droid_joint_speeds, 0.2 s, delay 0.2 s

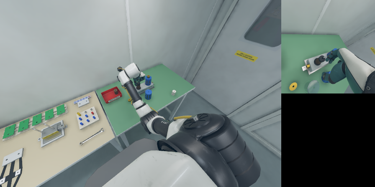R joints 28 4 91 -25 -95 45, 531 -339 169, 0 0 -100, 59 -81 0, 39, tips 15 21 124, 23 74 125, 6 75 125, -10 40 66, -21 39 59. Torso joints 453. Base. Head -34 50. Camera 55 -47 701, 53 -36 -77, -56 -83 0

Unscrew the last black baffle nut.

[0.52, -0.01, -1.25, -0.26, -0.05, 1.34, 0.55, 0.000, 0.000, 0.000, 0.000, 0.000, 0.000, 0.000, 0.000, 0.000, 0.000, 0.000, 0.000, 0.000, 0.000, 0.000, 0.000, 0.000, 0.000, 0.00, 0.00, 0.00]
